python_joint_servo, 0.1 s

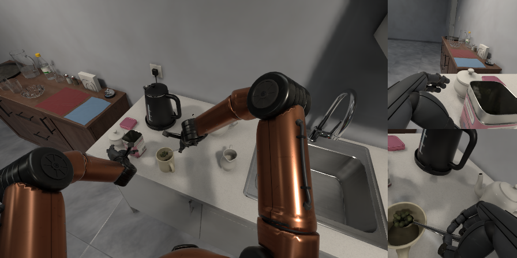R joints 18 47 17 107 76 -28 -56, 543 -167 127, -1 36 -93, 81 -55 -22, 0, tips 15 27 90, 16 43 92, 6 37 57, -9 35 51. L joints -1 72 4 91 25 -53 35, 662 62 97, 68 -47 -56, -57 -82 1, 81, tips 13 18 99, 17 -97 100, 3 -97 102, -11 -97 98. Torso joints 298. Camera 55 -30 778, 64 -26 -72, -37 -93 0
right.servo_j([0.307, 0.817, 0.303, 1.869, 1.332, -0.494, -0.979])
right.gripper.move(0.000)
right.move_thumb(0.015, 0.027, 0.090)
right.move_index(0.016, 0.043, 0.092)
right.move_middle(0.006, 0.037, 0.057)
right.move_ring(-0.009, 0.035, 0.051)
left.servo_j([-0.025, 1.258, 0.078, 1.584, 0.438, -0.922, 0.604])
left.gripper.move(0.081)
left.move_thumb(0.013, 0.018, 0.099)
left.move_index(0.017, -0.097, 0.100)
left.move_middle(0.003, -0.097, 0.102)
left.move_ring(-0.011, -0.097, 0.098)
torso.move(0.298)

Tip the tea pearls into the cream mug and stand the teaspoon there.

right.servo_j([0.198, 0.856, 0.284, 1.775, 1.601, -0.666, -1.180])
right.move_thumb(0.015, 0.030, 0.089)
right.move_index(0.016, 0.040, 0.090)
right.move_middle(0.005, 0.037, 0.058)
right.move_ring(-0.008, 0.035, 0.051)
left.servo_j([0.020, 1.143, 0.070, 1.741, 0.378, -0.948, 0.646])
left.move_middle(0.003, -0.098, 0.101)
left.move_ring(-0.010, -0.098, 0.098)
